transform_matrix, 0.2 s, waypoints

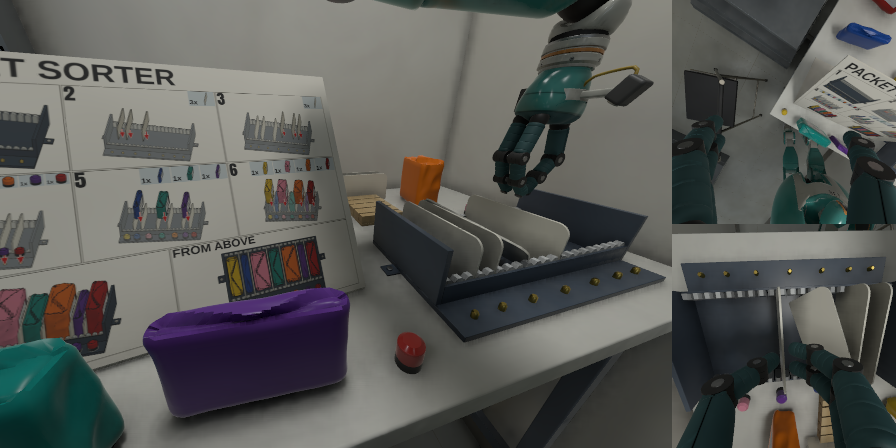R 210 -504 120, 2 7 -100, 48 88 8, 9, tips 0 -14 145, 12 13 146, -12 13 147. L 507 169 357, 0 0 -100, 0 -100 0, 126, tips 0 75 145, 12 -74 147, -12 -74 147. Base. Head -45 24. Camera 171 -65 204, 65 -64 -41, -71 -71 0
right matrix: -0.879 0.477 0.024 0.210 0.477 0.876 0.074 -0.504 0.015 0.077 -0.997 0.120; gripper: 0.009; thumb: 0.000 -0.014 0.145; index: 0.012 0.013 0.146; middle: -0.012 0.013 0.147
left matrix: 1.000 0.003 0.004 0.507 0.003 -1.000 -0.003 0.169 0.004 0.003 -1.000 0.357; gripper: 0.126; thumb: 0.000 0.075 0.145; index: 0.012 -0.074 0.147; middle: -0.012 -0.074 0.147
base: 0.000 0.000 0.000
head: -0.783 0.420

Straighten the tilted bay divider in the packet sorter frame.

right matrix: -0.879 0.476 0.023 0.210 0.476 0.876 0.077 -0.504 0.016 0.078 -0.997 0.124; gripper: 0.011; thumb: 0.000 -0.015 0.145; index: 0.012 0.014 0.147; middle: -0.012 0.014 0.147
